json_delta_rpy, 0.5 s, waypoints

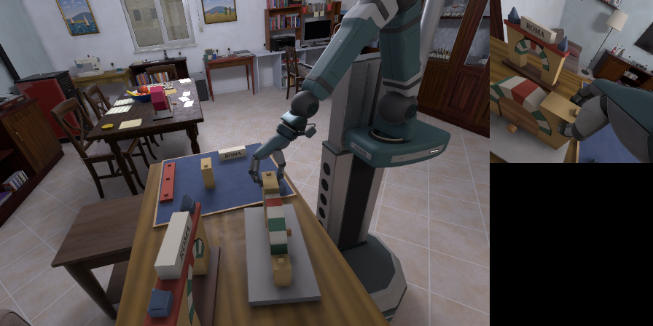R 162 -493 171, 28 -7 -96, -21 -98 1, 34, tips 15 22 124, 21 71 125, 4 71 125. Base. Camera 695 -662 589, -83 16 -53, 25 97 -9

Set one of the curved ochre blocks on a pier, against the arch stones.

{"arm": {"position": {"x": -0.1, "y": -0.3, "z": -0.5}, "rotation": {"roll": 0.1, "pitch": 0.1, "yaw": -0.1}, "grip": 0.40, "thumb": {"thumb_x": -0.4, "thumb_y": -3.4, "thumb_z": 0.1}, "index": {"index_x": 0.4, "index_y": 3.4, "index_z": 0.1}, "middle": {"middle_x": -0.1, "middle_y": 3.2, "middle_z": 0.0}}}
